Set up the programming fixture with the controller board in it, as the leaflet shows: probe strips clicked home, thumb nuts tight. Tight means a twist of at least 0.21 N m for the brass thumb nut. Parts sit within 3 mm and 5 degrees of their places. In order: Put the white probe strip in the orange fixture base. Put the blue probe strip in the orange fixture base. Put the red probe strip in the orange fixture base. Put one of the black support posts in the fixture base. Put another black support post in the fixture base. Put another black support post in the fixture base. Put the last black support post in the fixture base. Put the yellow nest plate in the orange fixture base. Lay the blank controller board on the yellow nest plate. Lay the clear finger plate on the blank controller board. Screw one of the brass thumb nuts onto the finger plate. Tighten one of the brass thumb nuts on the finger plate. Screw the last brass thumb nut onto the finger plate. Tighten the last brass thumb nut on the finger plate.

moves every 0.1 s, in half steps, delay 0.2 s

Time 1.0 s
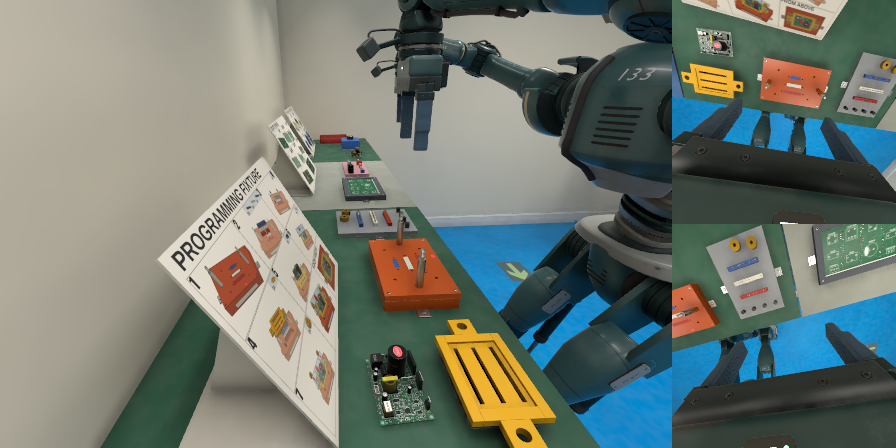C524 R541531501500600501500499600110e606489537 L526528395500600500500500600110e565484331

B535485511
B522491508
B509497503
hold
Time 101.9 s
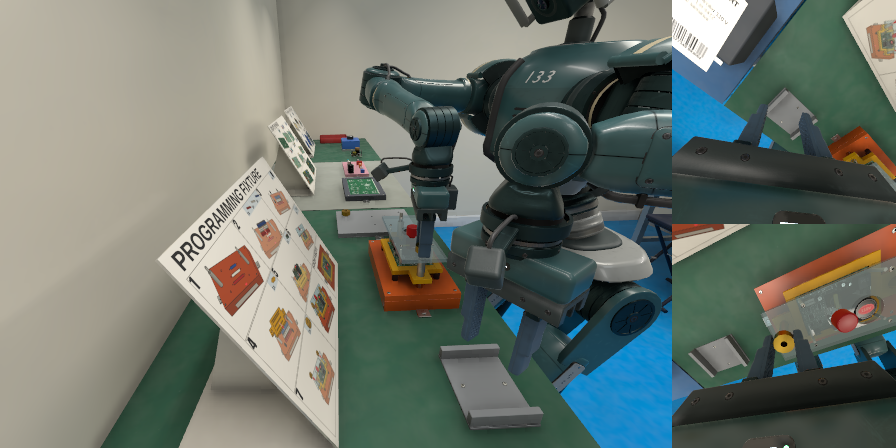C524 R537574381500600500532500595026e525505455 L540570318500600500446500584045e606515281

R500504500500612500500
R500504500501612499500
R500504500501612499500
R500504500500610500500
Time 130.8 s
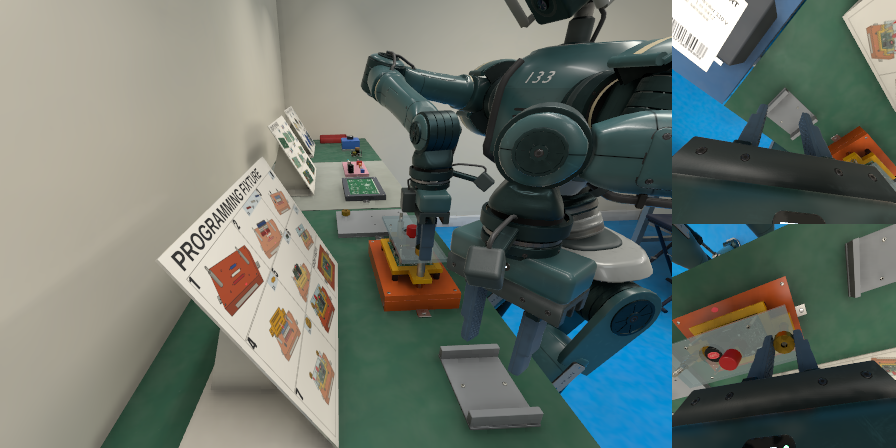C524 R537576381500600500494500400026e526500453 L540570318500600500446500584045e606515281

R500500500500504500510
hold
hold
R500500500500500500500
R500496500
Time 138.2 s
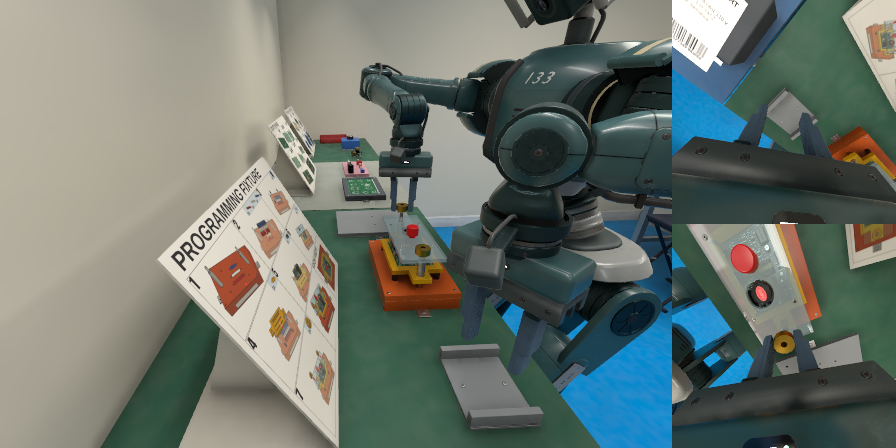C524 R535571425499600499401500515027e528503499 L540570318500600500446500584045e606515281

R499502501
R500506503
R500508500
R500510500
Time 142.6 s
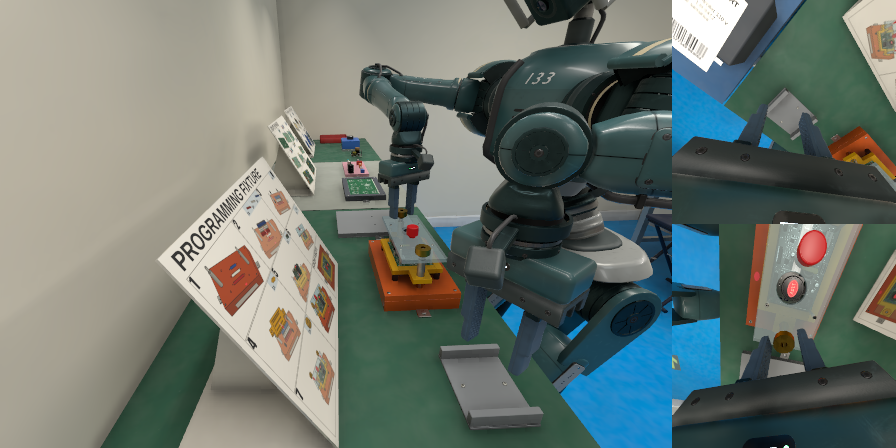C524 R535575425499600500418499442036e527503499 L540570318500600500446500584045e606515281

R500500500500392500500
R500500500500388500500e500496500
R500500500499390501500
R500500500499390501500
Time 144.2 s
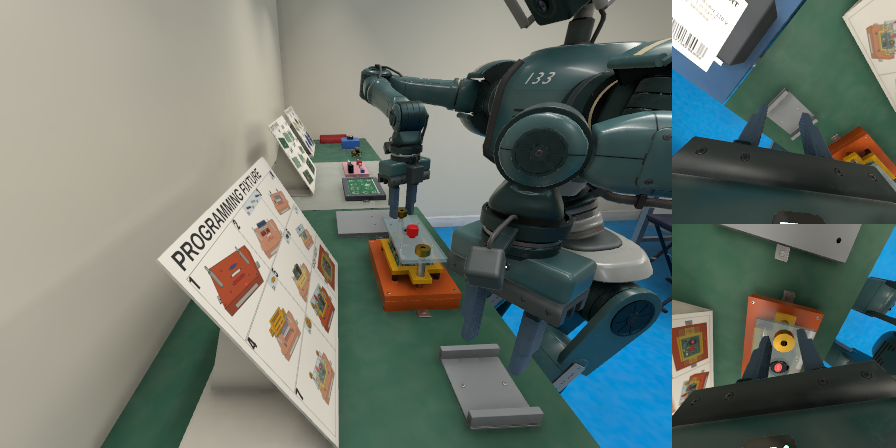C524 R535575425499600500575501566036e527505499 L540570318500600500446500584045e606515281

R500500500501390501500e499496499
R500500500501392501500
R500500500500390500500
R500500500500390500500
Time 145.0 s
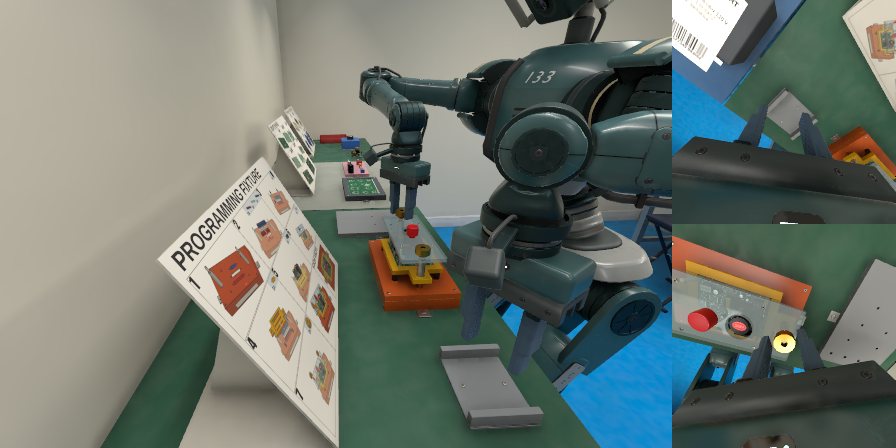C524 R535575425499600500436500577036e527505499 L540570318500600500446500584045e606515281

R500500500500412500500e500496500
R500500500499436501500
R500500500500466500500
R500500500500490500500
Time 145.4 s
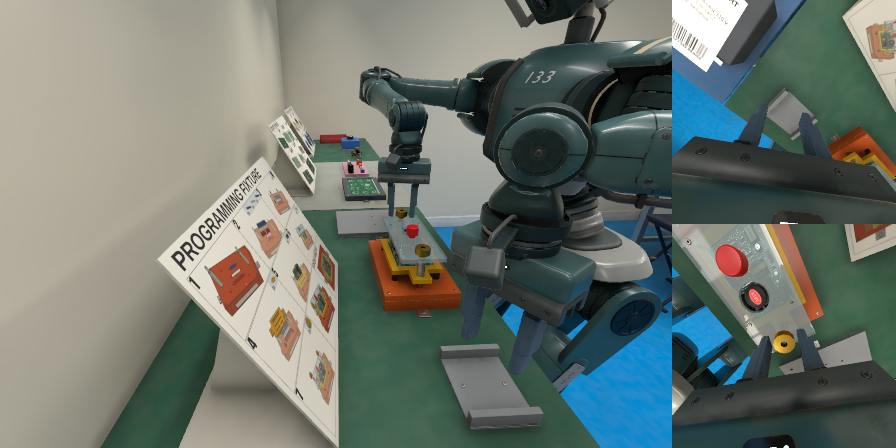C524 R535575425499600500401499513036e527505499 L540570318500600500446500584045e606515281

hold
hold
R500500500500522500464
R500500500500550500500
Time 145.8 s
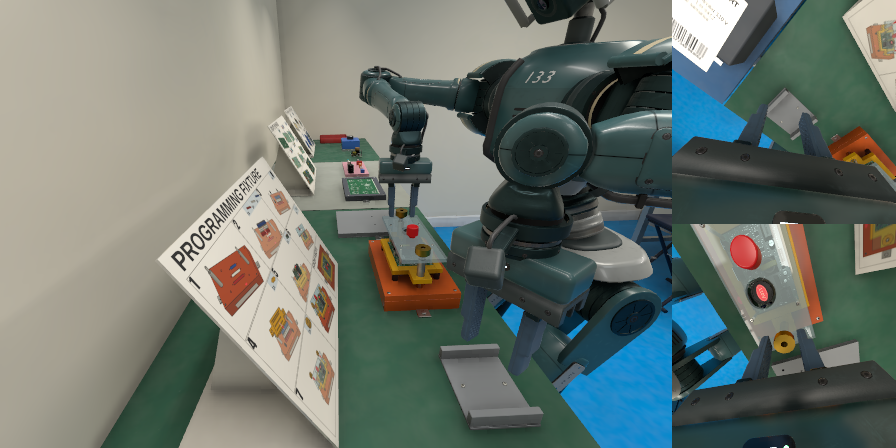C524 R535575425499600500400499508036e527505499 L540570318500600500446500584045e606515281

R500500500500578500500
R501500501500598500500
R501500501500606500500e500498500
R503500500500610497500
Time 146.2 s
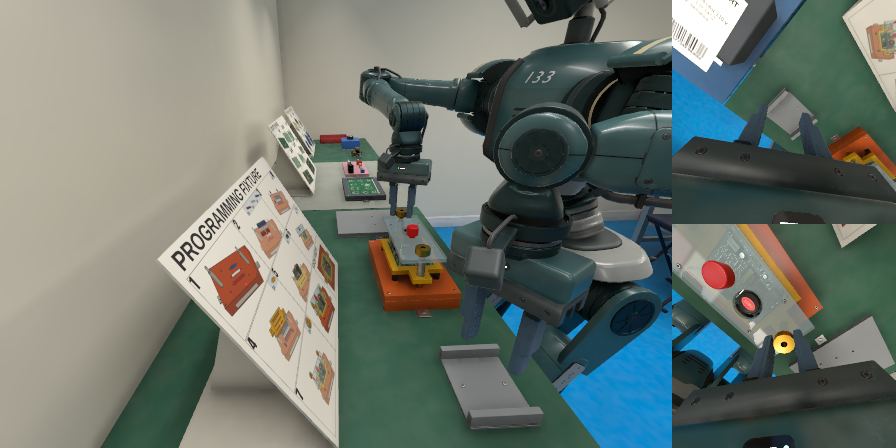C524 R535575425499600500413499549027e527506499 L540570318500600500446500584045e606515281

R503500500500612497500
R503500500499606499500e501494499
R503500500500580500500
R503500500500552500500
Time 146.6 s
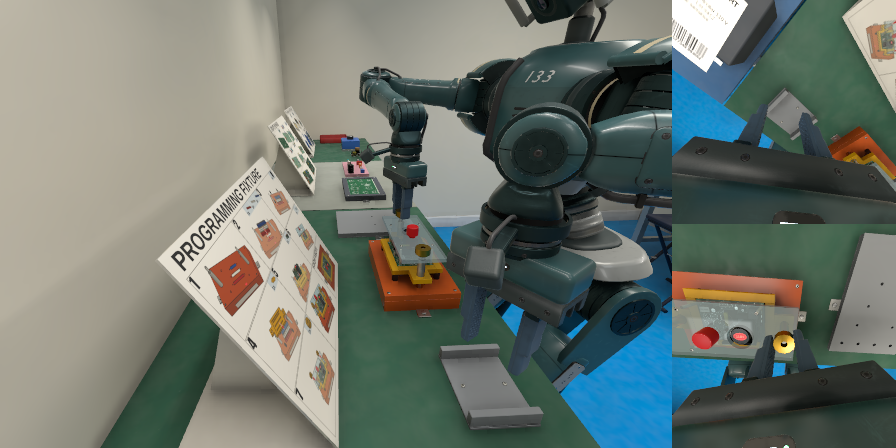C524 R535575425499600500485500599026e527505499 L540570318500600500446500584045e606515281

R501500499499538499500
R501500499499536499500
R501500499499536499500
R501500499500542500500
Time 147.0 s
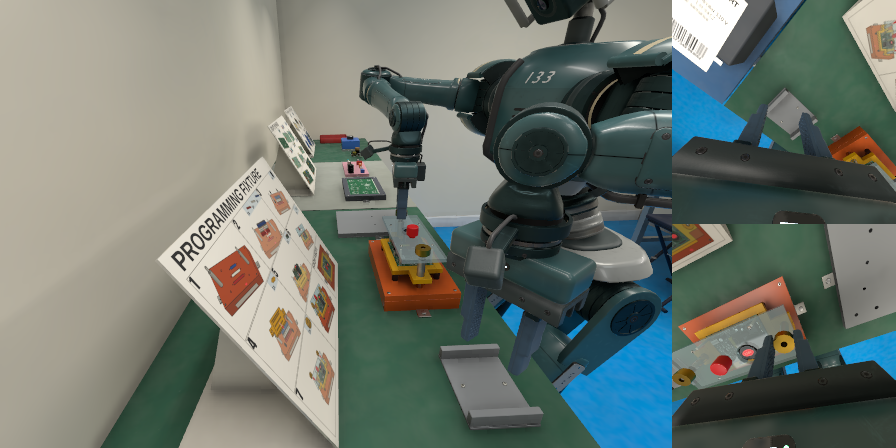C524 R535575425499600500520500598026e527505499 L540570318500600500446500584045e606515281

R501500499500566500500
R501500499499592499500
R503500497499608499500e500496500
R503500497499610499500
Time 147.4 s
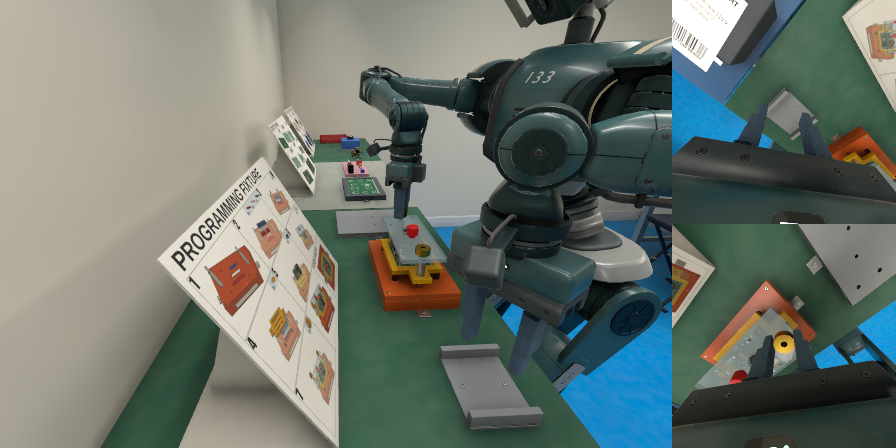C524 R535575425499600500564501577026e527505499 L540570318500600500446500584045e606515281

R503500497499608499500
R501500499499610499500
R500500497499608499500
R500500497499612499500e500496497
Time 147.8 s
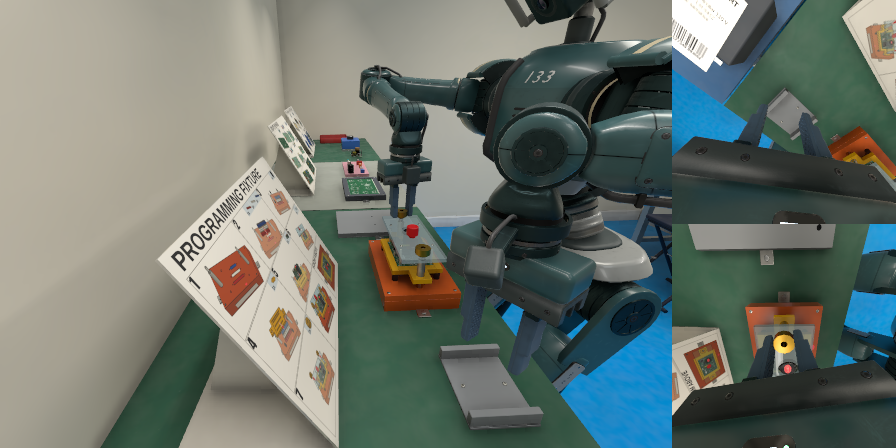C524 R535575425499600500600501506026e527505499 L540570318500600500446500584045e606515281

R500500497499610499500
R500500497499610499500
R500500497499610499500
R500500497499610499500e501494501
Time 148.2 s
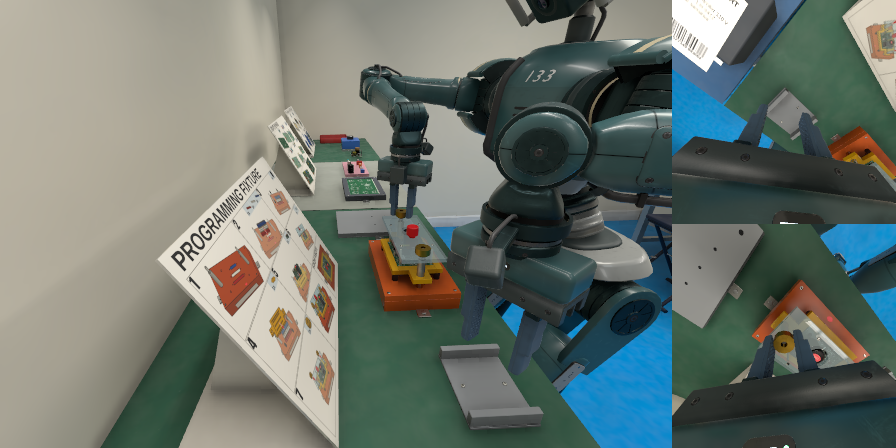C524 R535575425499600500579501439026e527504499 L540570318500600500446500584045e606515281

R500500497499612499500
R499500499499610499500
R499500499499610499500
R499500499500610500500
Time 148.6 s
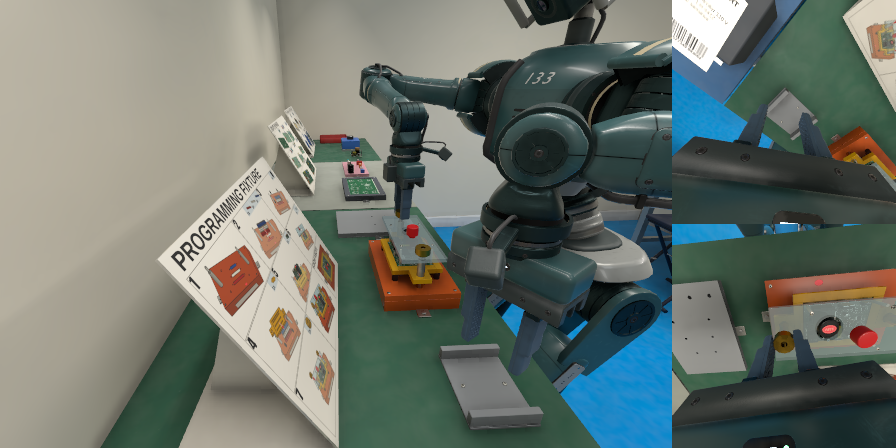C524 R535575425500600500498500400026e527504499 L540570318500600500446500584045e606515281

R499500499500610500500
R500500500500608500500
R500500500500588500500e500494500
R500500500500558500510
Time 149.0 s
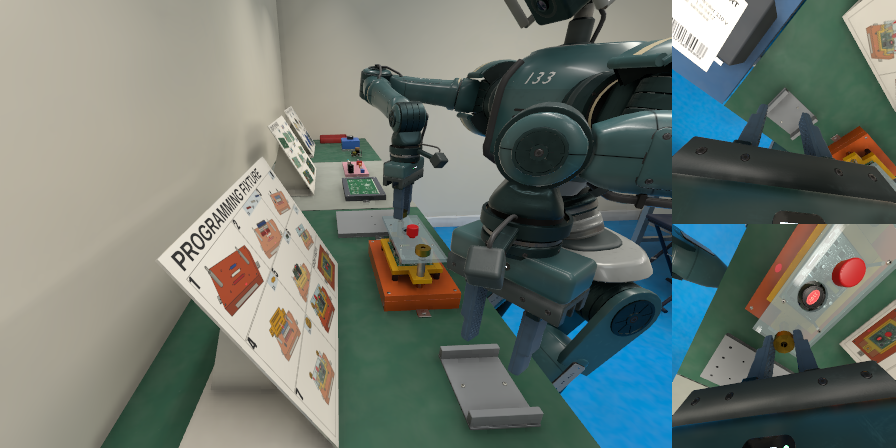C524 R535575425499600500426500433026e527504499 L540570318500600500446500584045e606515281

R500500500500510500500
R500500500500464500500
R500500500500426500500
R500500500500402500500
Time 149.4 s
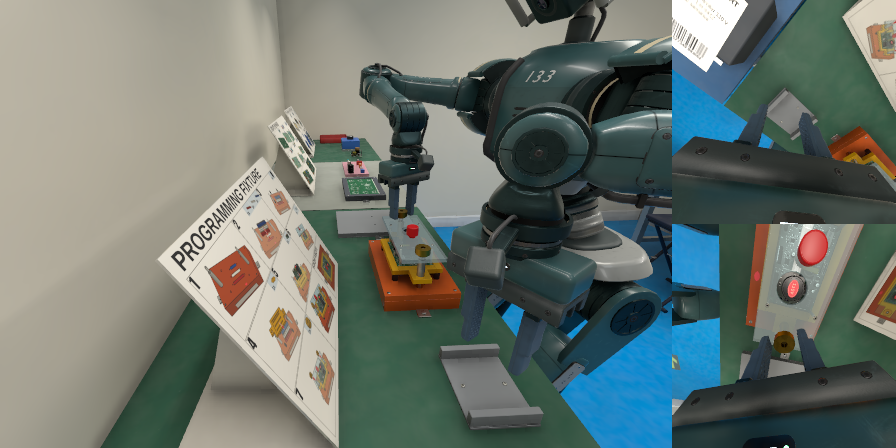C524 R535575425499600500419499442036e527504499 L540570318500600500446500584045e606515281

R500500500500392500500e500498500
R500500500499390501500
R500500500499390501500
R500500500500390500500
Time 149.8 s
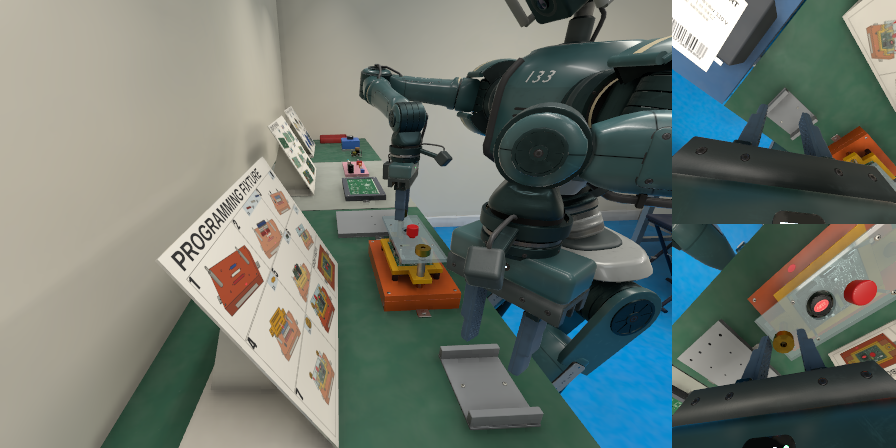C524 R535575425499600500482500402036e527504499 L540570318500600500446500584045e606515281

R500500500501390501500e500494500
R500500500499390501500
R500498500500388500500
R500500500500390500500
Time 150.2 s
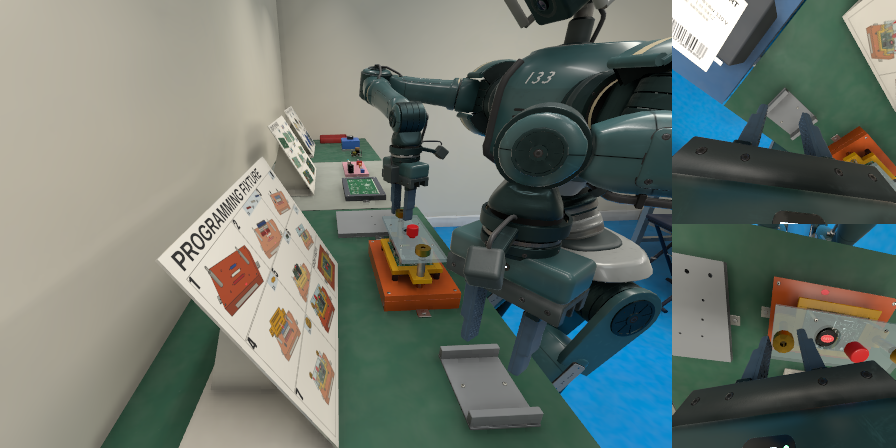C524 R535575425499600500560500420036e527504499 L540570318500600500446500584045e606516281

R500500500500392500500e500496500
R500500500500392500500
R500500500499390501500
R500502500499388501500
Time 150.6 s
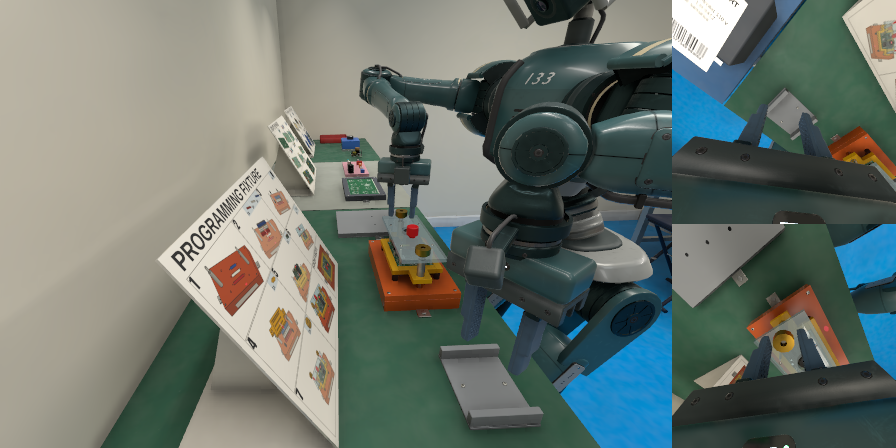C524 R535575425500600500599500489036e527504499 L540570318500600500446500584045e606515281

R500500500500390500500
R500498500501390501500e499498499
R500500500501390501500
R500500500500390500500
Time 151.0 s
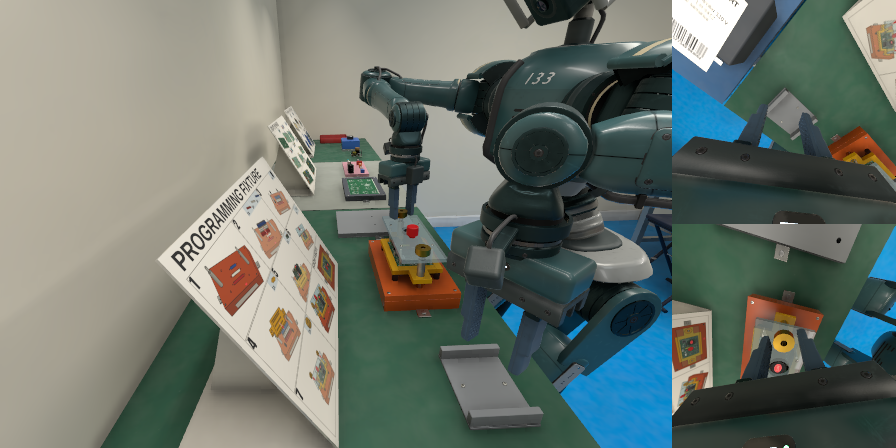C524 R535575425499600500575501566036e527505499 L540570318500600500446500584045e606515281

R500500500500392500500e500500500
R500500500500390500500
R500500500500388500500
R500500500500390500500e500500503
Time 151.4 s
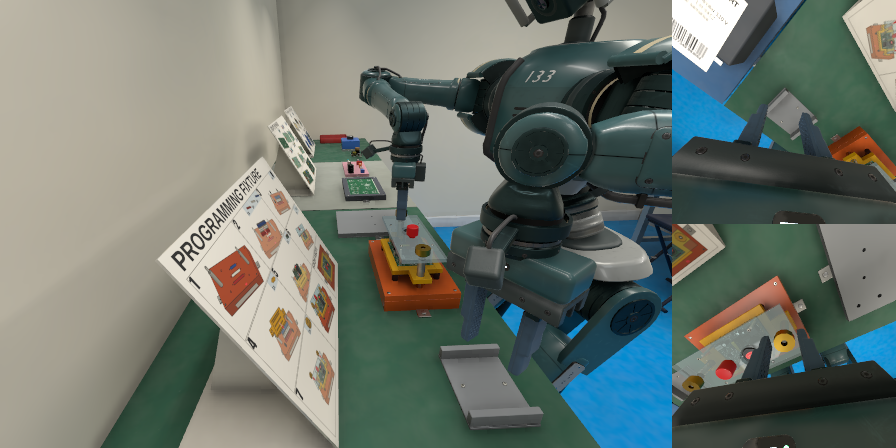C524 R535575425499600500503500600036e527505499 L540570318500600500446500584045e606515281

R500500500500390500500
R500500500500390500500
R500500500500390500500e500498500
R499500501499394501500
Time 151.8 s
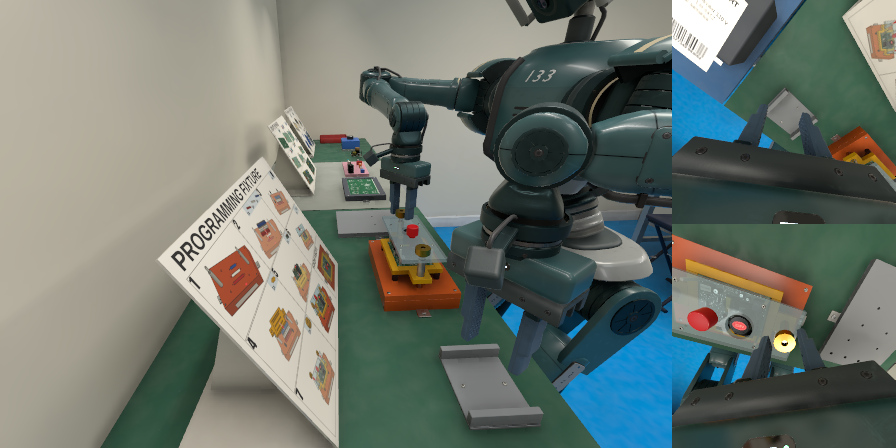C524 R535575425500600500429500570036e527506499 L540570318500600500446500584045e606515281

R500500500499414501500
R500500500500436500500
R500500500501466501500
hold
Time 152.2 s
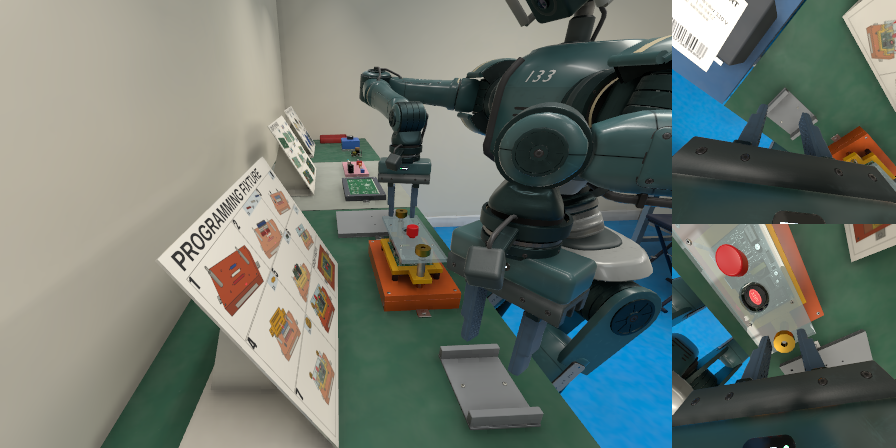C524 R535575425500600499401500513036e527506499 L540570318500600500446500584045e606515281

R500500500500498500500
hold
hold
R500500500500524500463
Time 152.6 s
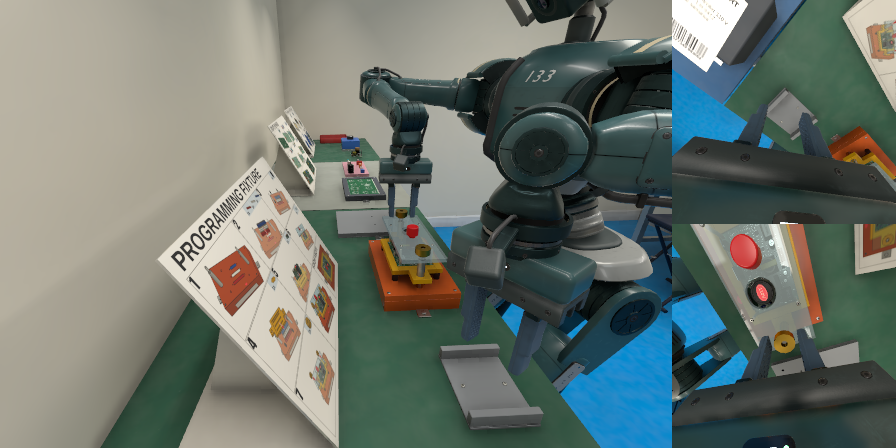C524 R535575425499600500400499508036e527506499 L540570318500600500446500584045e606515281

R500500500500550500500e501492499
R500500500500578500500
R503500500500598500500
R503500500499608499500
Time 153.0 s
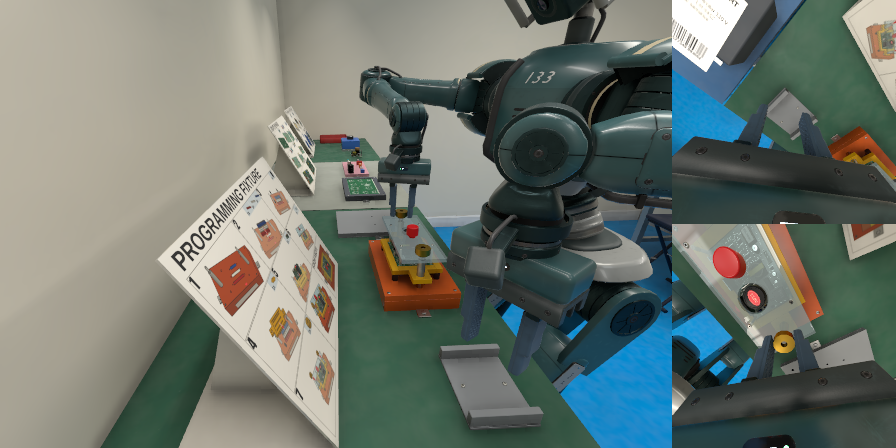C524 R535575425499600500409499541027e527505499 L540570318500600500446500584045e606516281

R503500500500604497500
R503500500501578499500
R503500500499552499500
R503500500499540499500
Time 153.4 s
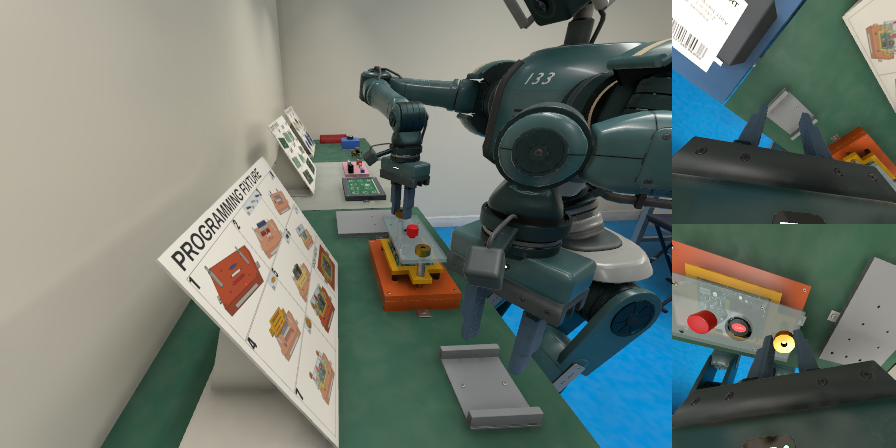C524 R535575425499600500458500591027e527506499 L540570318500600500446500584045e606516281

R503500500500536500500
R503500500500536500500e500492497
R503500500500540497500
R503500500500566497500
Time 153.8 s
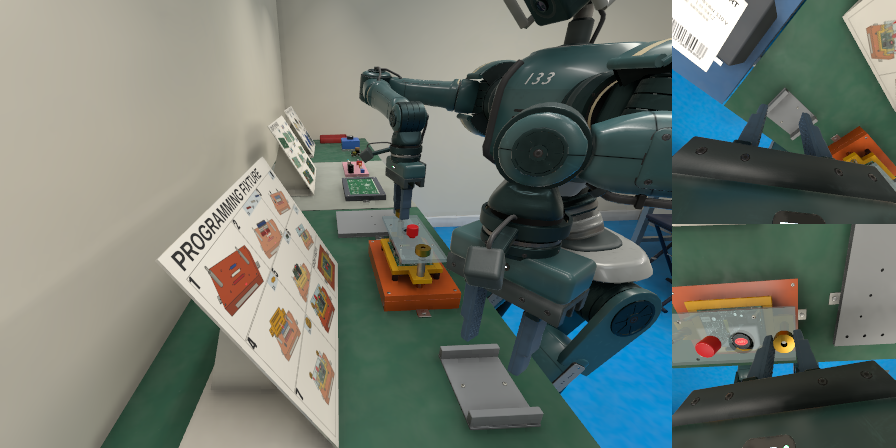C524 R535575425499600500486500599027e527505499 L540570318500600500446500584045e606515281

R503500500499594499500
R501500499500606500500
R501500499499608499500
R503500497499610499500e500494500
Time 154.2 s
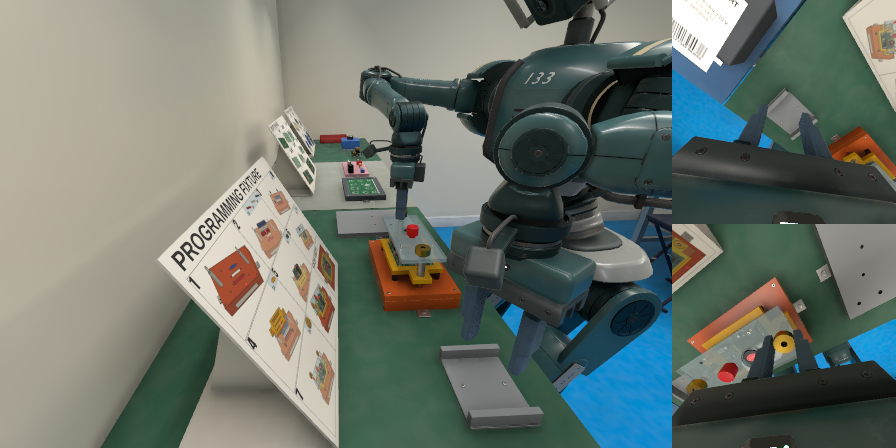C524 R535575425499600500547500588027e527505499 L540570318500600500446500584045e606515281

R503500497499604499500
R501500499499580499500
R501500499499554499500
R501500499500540500500
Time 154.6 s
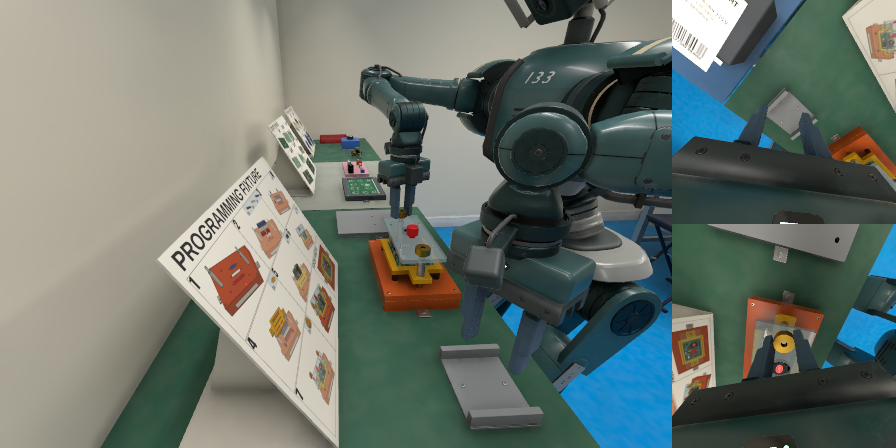C524 R535575425499600500594501535027e527505499 L540570318500600500446500584045e606515281

R501500499500536500500
R501500499499536499500
R501500499499540499500
R501500499500566500500
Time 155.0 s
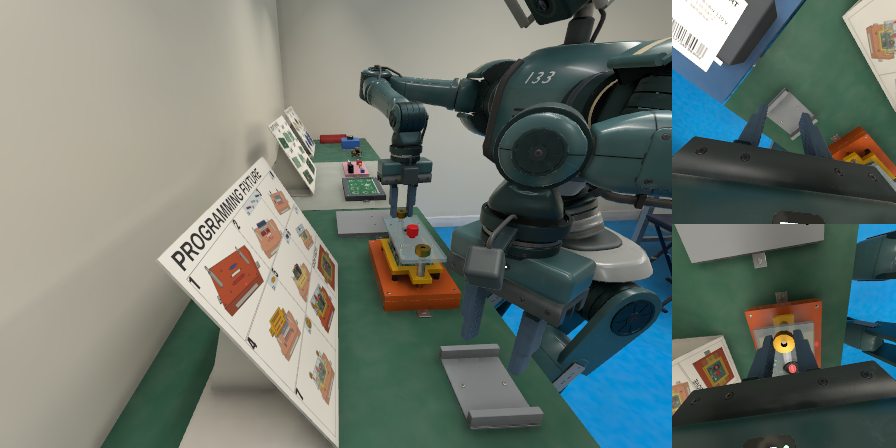C524 R535575425499600500600501507027e527505499 L540570318500600500446500584045e606515281

R501500499500594500500
R500500497499606499500e500496497
R500500497499610499500
R500500497499610499500
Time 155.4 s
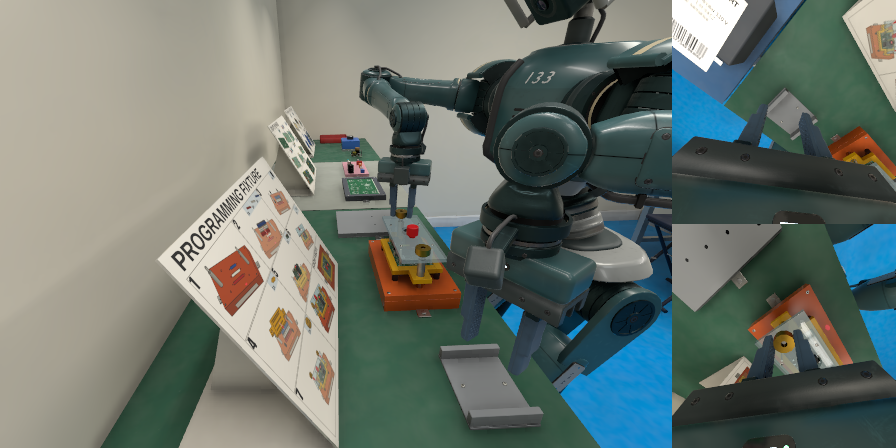C524 R535575425499600500585501447027e527505499 L540570318500600500446500584045e606515281

R500500497499610499500
R500500497499612499500
R500500497499606499500e500498500
R501500499499580499500
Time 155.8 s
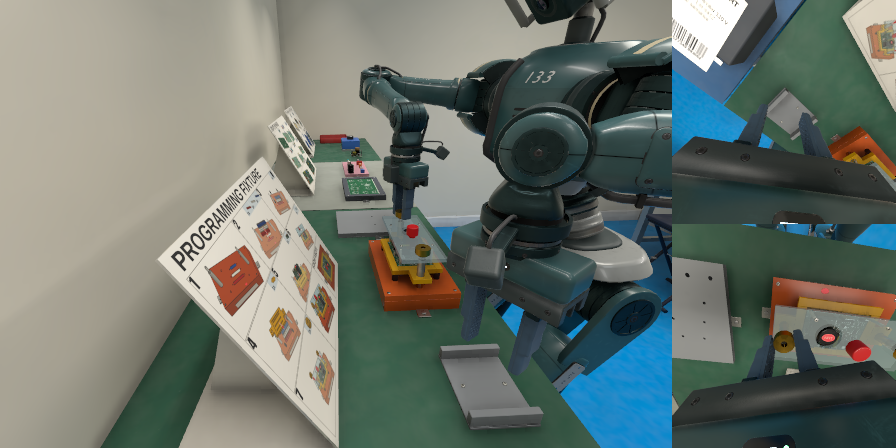C524 R535575425499600500529500404027e527505499 L540570318500600500446500584045e606515281

R500500500499552499500
R500500500499540499500
R500500500500538500500
R500500500500536500500
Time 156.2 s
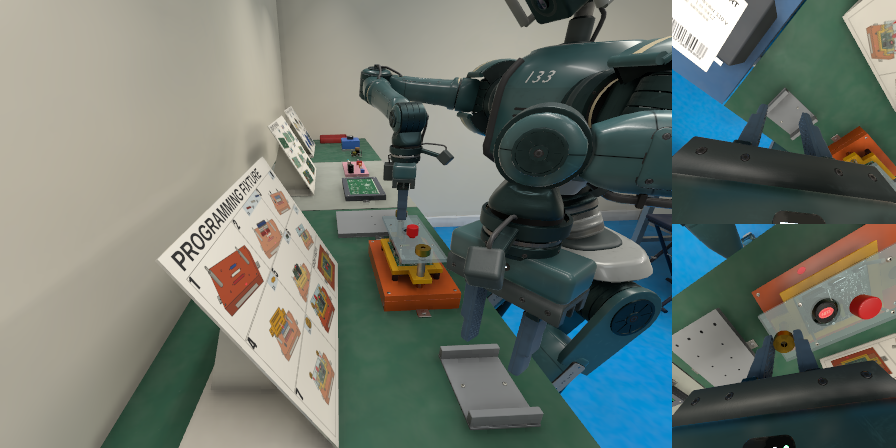C524 R535575425499600500476500403027e527504499 L540570318500600500446500584045e606515281

R500500500500540500500
R500500500500566500500e501492499
R500500500500590500500
R500500500500584500500
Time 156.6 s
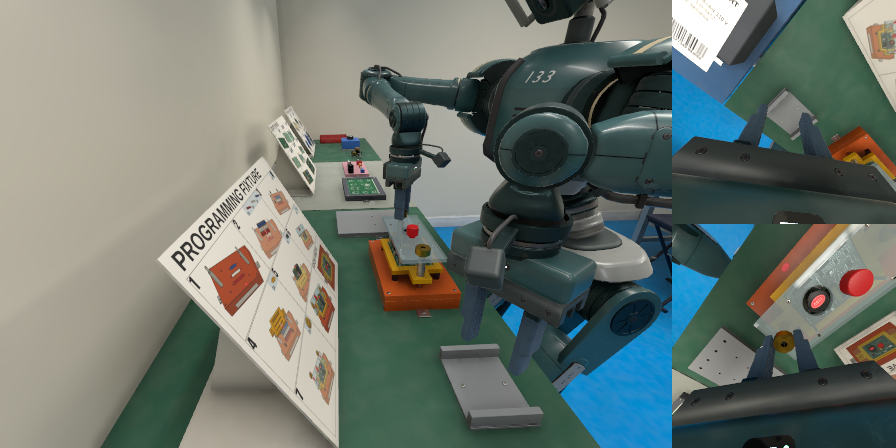C524 R535575425499600500440500420027e527504499 L540570318500600500446500584045e606515281

R500500500500558500510
R500500500500512500509
R500500500500464500500
R500500500500426500500
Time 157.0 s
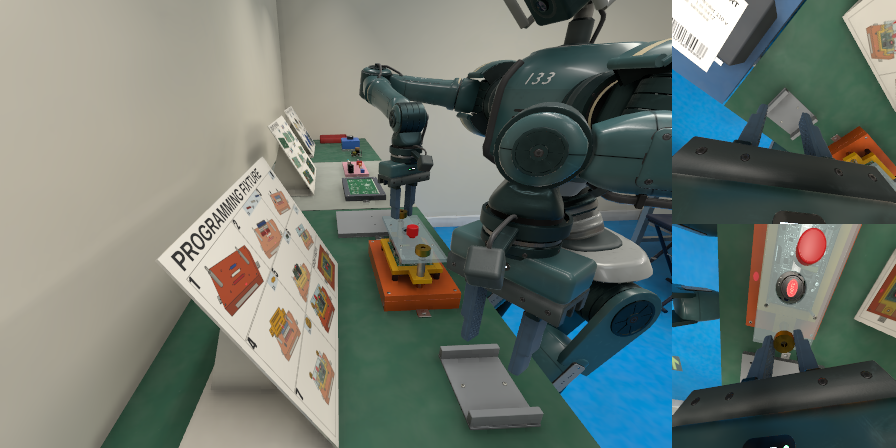C524 R535575425499600500412499453032e527504499 L540570318500600500446500584045e606516281

R500500500500402500500
R500500500500392500500e500496500
R500500500499390501500
R500500500499392501500
